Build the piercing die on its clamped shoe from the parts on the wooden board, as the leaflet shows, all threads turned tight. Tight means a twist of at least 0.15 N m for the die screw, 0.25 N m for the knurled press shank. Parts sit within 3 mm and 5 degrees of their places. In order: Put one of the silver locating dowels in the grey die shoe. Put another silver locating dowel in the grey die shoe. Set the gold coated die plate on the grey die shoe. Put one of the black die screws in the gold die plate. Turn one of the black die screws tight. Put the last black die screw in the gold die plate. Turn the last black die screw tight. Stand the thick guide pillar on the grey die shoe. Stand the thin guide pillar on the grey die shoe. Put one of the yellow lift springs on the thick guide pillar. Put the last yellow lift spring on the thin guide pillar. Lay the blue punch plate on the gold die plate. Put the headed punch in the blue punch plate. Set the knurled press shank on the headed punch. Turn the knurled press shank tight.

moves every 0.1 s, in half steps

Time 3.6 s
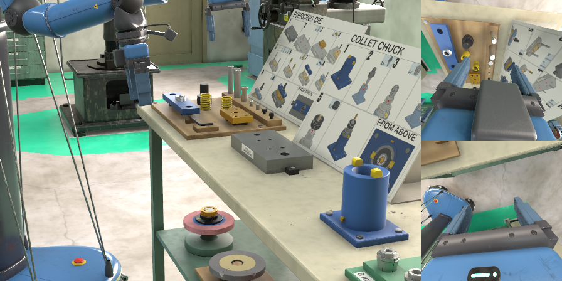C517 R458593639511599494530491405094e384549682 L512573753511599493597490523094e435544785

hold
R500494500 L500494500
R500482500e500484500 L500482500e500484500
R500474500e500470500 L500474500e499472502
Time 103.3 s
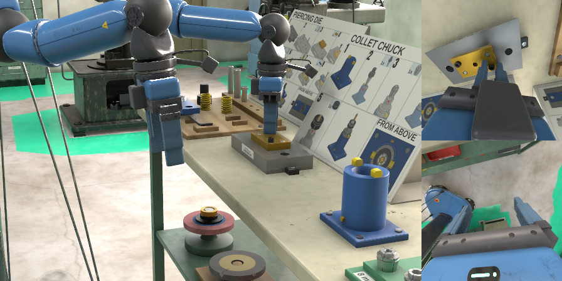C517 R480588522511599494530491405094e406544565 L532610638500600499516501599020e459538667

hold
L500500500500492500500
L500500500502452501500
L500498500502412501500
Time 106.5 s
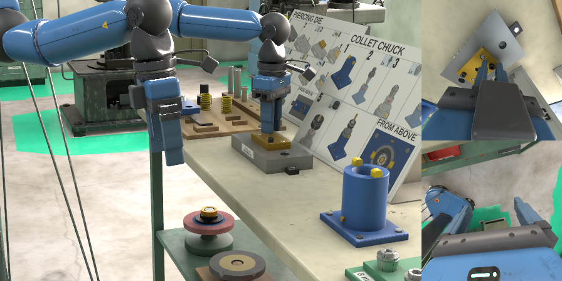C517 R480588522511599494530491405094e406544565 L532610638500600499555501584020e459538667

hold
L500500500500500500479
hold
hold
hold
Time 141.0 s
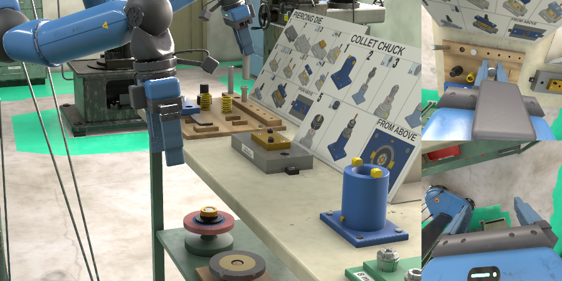C517 R480588522511599494530491405094e406544565 L523578715531595510528501404019e433550690

L518496390498524499500
L518500390500524500500
L518504390500526500500
L518506390498526499500
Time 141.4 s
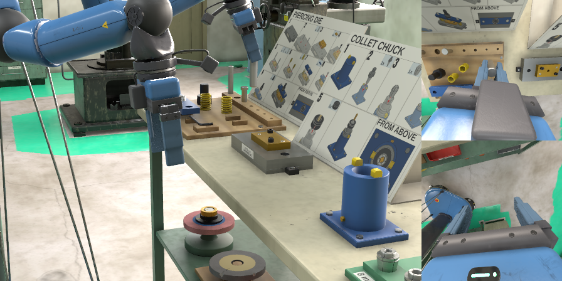C517 R480588522511599494530491405094e406544565 L527578691532595504509501400019e433550685

L517506389498524499500
L517508389500524500500
L517508392500524500500
L517506392498526499500
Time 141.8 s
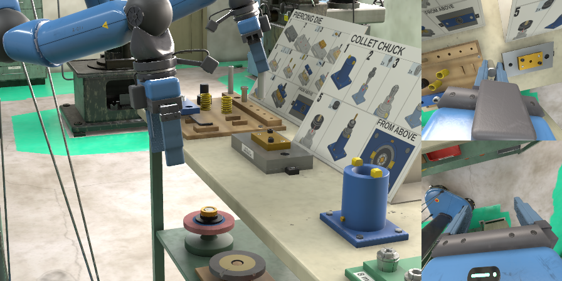C517 R480588522511599494530491405094e406544565 L531580667532595498491501400019e437549681

L516506391498526499500
L516506391500524500500
L516508391499524502500
L517508392497524501500
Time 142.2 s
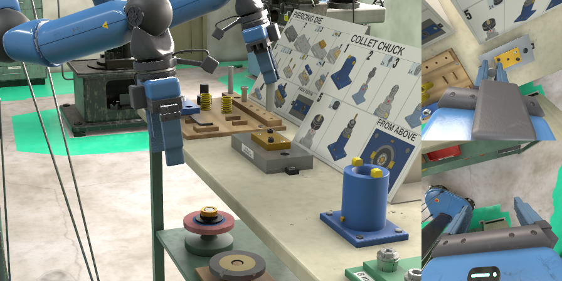C517 R480588522511599494530491405094e406544565 L534582642531595492472501404019e443547674

L517510397498524499500
L516514405498522499500
L512516415500520500500
L511518428500516500500
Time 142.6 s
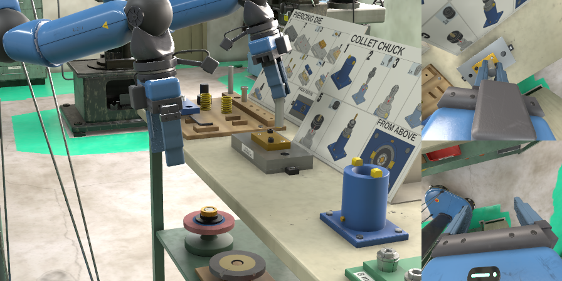C517 R480588522511599494530491405094e406544565 L537586621529595486457500410019e450543665

L509522442498514499500
L507526457498510499500
L503526469500508500500
L502524482
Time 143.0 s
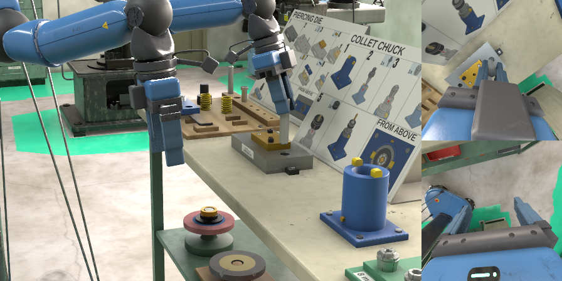C517 R480588522511599494530491405094e406544565 L539592611528595484449500414019e454540661

L501520491
hold
L499500502
L499498502
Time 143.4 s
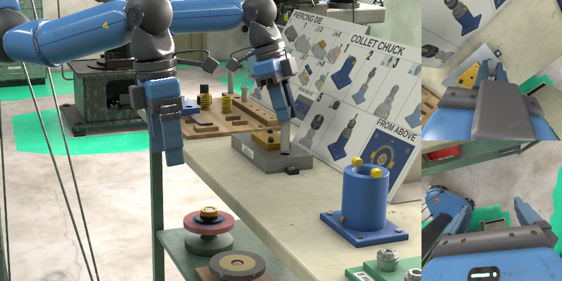C517 R480588522511599494530491405094e406544565 L539595609528595484449500414019e454539660

hold
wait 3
L499500502
L499502502499500497500
L499504502
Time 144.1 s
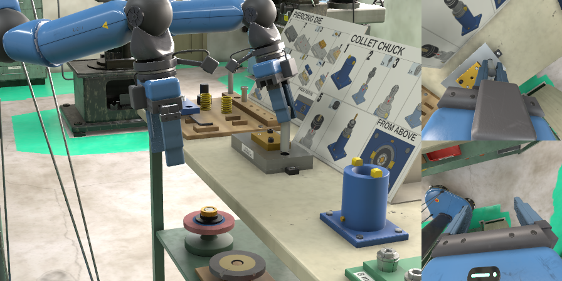C517 R480588522511599494530491405094e406544565 L539596610528595484449500414019e454539660

L497504501
L499504502
L500504500
L500504500
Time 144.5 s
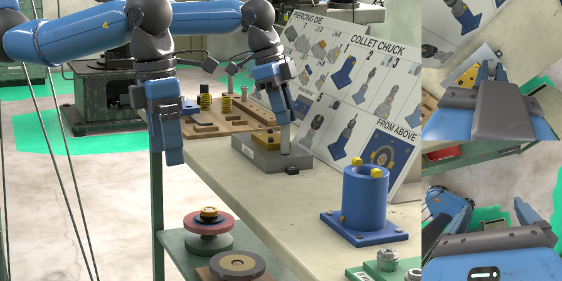C517 R480588522511599494530491405094e406544565 L539597610529594484449500414019e453539660

L500506500
L499516502
L497524501
L497520501
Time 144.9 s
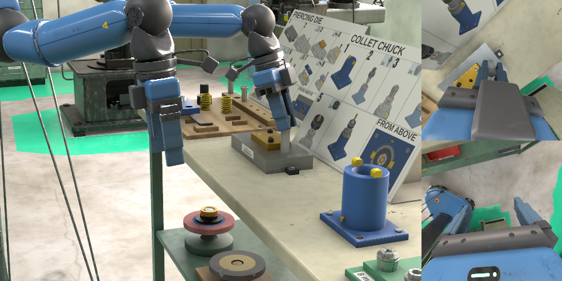C517 R480588522511599494530491405094e406544565 L539601610529594483449500414019e454539660

L500510500
hold
L499500502
hold
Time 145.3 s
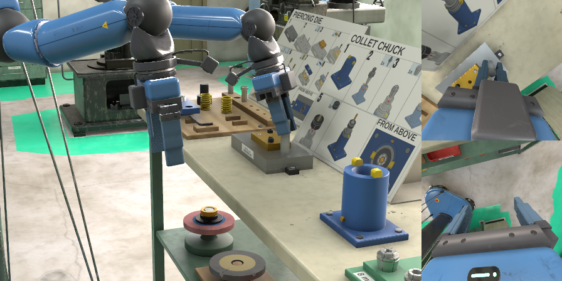C517 R480588522511599494530491405094e406544565 L539602610529594483449500414019e454539660

hold
L500502500500500500511
hold
hold
hold
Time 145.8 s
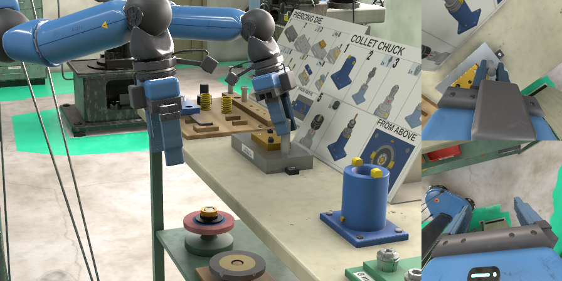C517 R480588522511599494530491405094e406544565 L539602610529594483449500414030e454539660

L500500500
hold
hold
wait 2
L500476500
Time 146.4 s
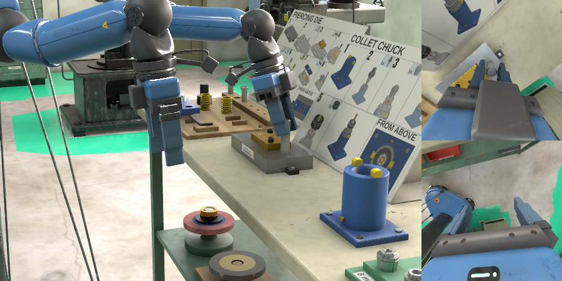C517 R480588522511599494530491405094e406544565 L539602610529594483449500414030e454539660

L498452503
L495436518500496500500
L493434541500492500504
L489448569500486500500
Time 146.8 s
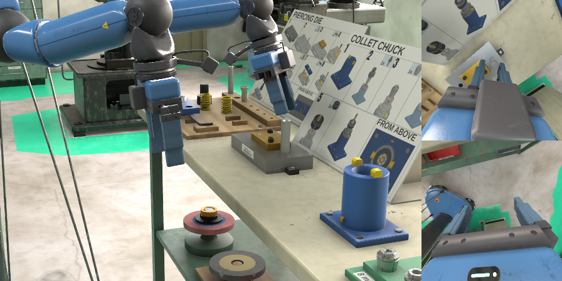C517 R480588522511599495530491405094e406544565 L538590614530594484452500413030e451541663

L484470595501478503500
L482486605501476503500
L483494608500476500500
L483498608500476500500
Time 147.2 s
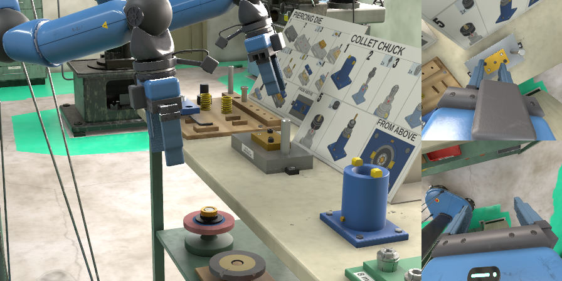C517 R480588522511599495530491405094e406544565 L535585636531594489467500406034e444546672

L483500608502476501500
L482502605502474501500
L481502607500474500500
L481502607501476498500
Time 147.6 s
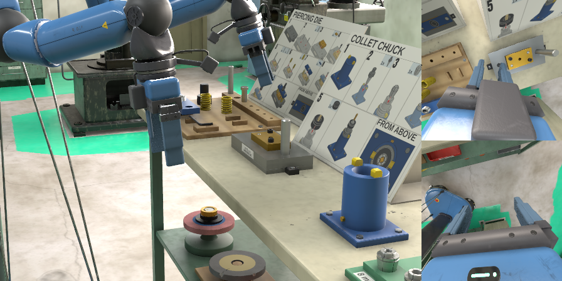C517 R480588522511599495530491405094e406544565 L531585659532594494485499401034e436549679

L481502607503476499500
L482502605502476501500
L482502605500476500500
L482500605500476500500
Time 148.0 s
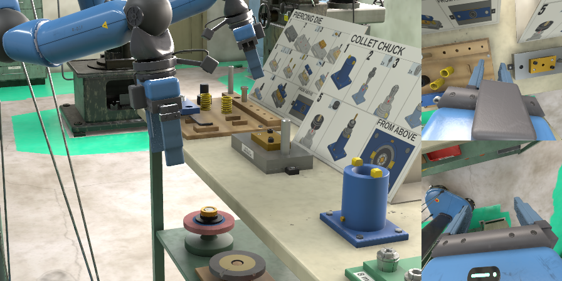C517 R480588522511599495530491405094e406544565 L527586683533594501503499400034e430551684

L481502607502476501500
L482500605503476499500
L482500605503476499500
L481502607502476501500
